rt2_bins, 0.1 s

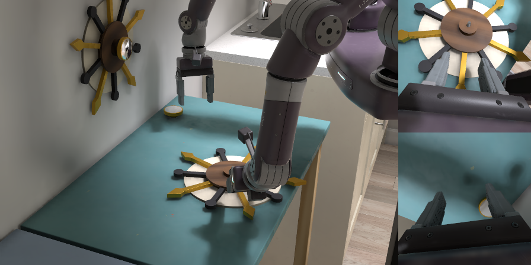R 460 -303 895, -4 16 -99, 97 25 0, 75. L 357 131 874, 13 -76 -64, -99 -17 0, 54. Base. Camera 482 1223 1550, -2 -89 -45, -100 2 1

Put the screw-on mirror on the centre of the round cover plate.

0 139 119 126 120 126 135 52 128 128 128 128 128 128 109 128 128 128
